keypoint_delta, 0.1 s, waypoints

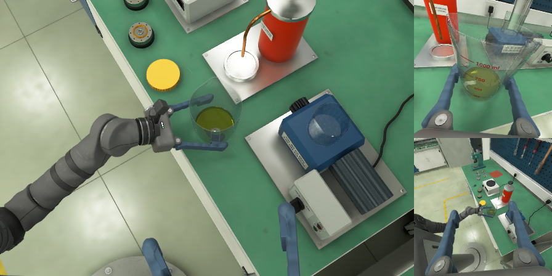R 12 458 44, -18 52 84, 97 -7 24, 124. L 15 1020 371, 91 34 24, 26 0 -97, 112. Camera 1069, 0 95 31, 100 0 0

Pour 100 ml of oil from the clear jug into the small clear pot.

R500500500 L530430480498500507502500493
